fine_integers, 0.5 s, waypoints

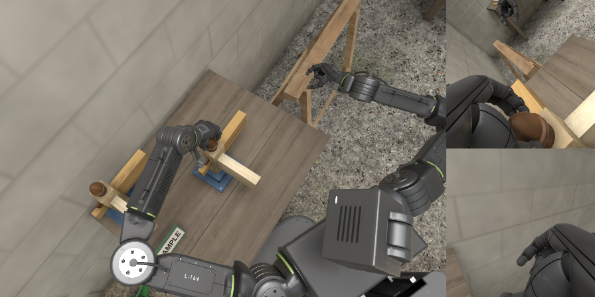R 522 -291 236, 42 49 -77, 85 -51 14, 23, tips 12 15 104, 13 64 105, 6 37 62, -8 33 55, -18 33 50. L 495 116 271, 0 0 -100, -29 96 0, 31, tips 14 -17 105, 20 -61 105, 5 -61 105, -8 -36 47, -18 -35 43. Base. Camera 142 232 1147, 33 -15 -93, -53 -85 -6
52239,-29126,23630,-23679,-14204,-9514,2296,1240,1482,10449,1294,6394,10508,556,3682,6192,-812,3331,5487,-1818,3287,4989,49547,11584,27088,-4551,31036,23,3107,1443,-1717,10454,2005,-6084,10518,502,-6084,10498,-844,-3565,4711,-1824,-3536,4279,0,0,0

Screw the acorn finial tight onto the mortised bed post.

52189,-29098,23655,-23687,-14214,-9511,2301,1226,1486,10451,1296,6396,10506,557,3683,6201,-813,3333,5487,-1794,3288,4942,49519,11560,27038,-4992,30946,-31,1627,1021,-3809,9852,1868,-4876,10221,480,-4966,10108,-887,-3504,4758,-1795,-3542,4290,4,0,-2
